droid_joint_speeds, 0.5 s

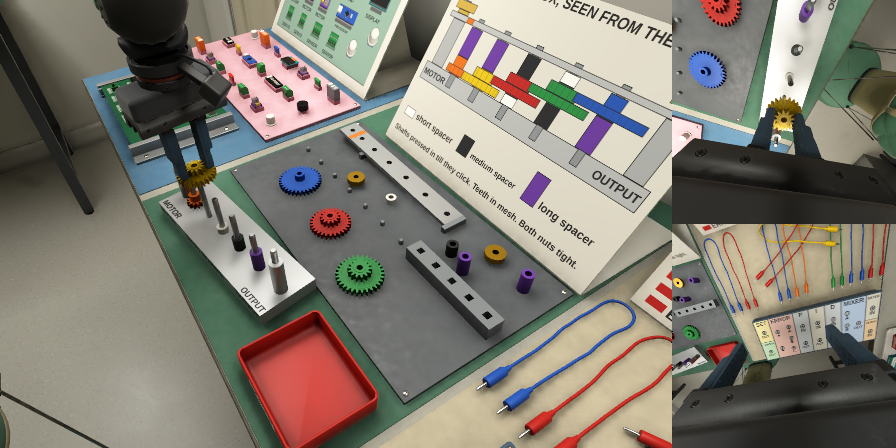R joints 135 67 -109 103 -68 108 -144, 659 -479 282, 0 0 -100, 0 -100 0, 110. L joints 116 45 -96 134 112 -87 7, 502 102 112, 0 1 -100, -99 -17 0, 26. Torso joints 482. Camera 421 -437 485, 34 63 -70, 86 -51 -4

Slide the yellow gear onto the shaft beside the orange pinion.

[0.00, 0.00, 0.00, 0.00, 0.00, 0.00, 0.00, 0.00, -0.06, 0.00, -0.05, 0.03, -0.10, 0.06, 0.15, 1.00, 0.000]
